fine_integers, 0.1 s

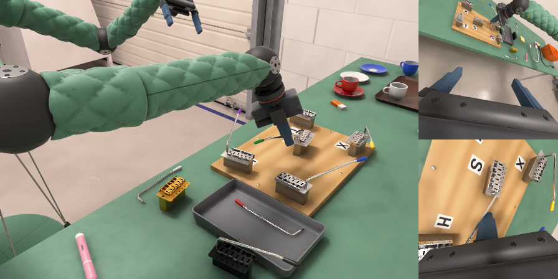R 951 -424 71, 41 -7 -91, 88 -23 41, 0. L 764 58 243, 13 -78 -61, -84 -41 35, 110. Camera 606 -1135 529, 17 84 -51, 98 -20 0
95078,-42370,7067,22073,17188,4081,0,76421,5806,24316,20599,-10653,6849,11000

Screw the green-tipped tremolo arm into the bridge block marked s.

94935,-42772,7606,22101,17234,4079,0,76386,5813,24335,20598,-10655,6851,11000
